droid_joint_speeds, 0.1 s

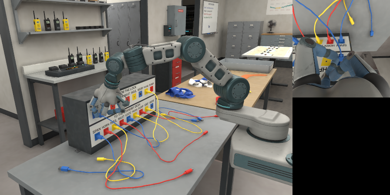R joints 7 -56 41 65 33 53 -23, 673 310 190, 42 -1 -91, 67 68 30, 26, tips 0 -25 127, -23 0 98, 0 20 157, -20 0 157. Torso joints 586. Base. Camera -8 963 571, 54 -78 -31, -83 -56 -2

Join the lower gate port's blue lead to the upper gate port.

[0.00, 0.00, 0.00, 0.00, 0.00, 0.00, 0.00, 0.93, 0.000, 0.000, 0.000, 0.000, 0.000, 0.000, 0.000, 0.000, 0.000, 0.000, 0.000, 0.000, 0.000, 0.000, 0.000, 0.00]
